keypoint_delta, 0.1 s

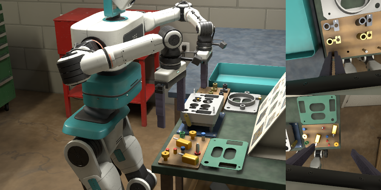R 69 625 1340, 0 100 0, -50 0 -87, 128. L 247 754 1931, 0 100 0, -32 0 -95, 9. Base. Camera 794, -1 38 92, 100 4 0

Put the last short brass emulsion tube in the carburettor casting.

R500500500 L500494500503501508497501492 B500500500
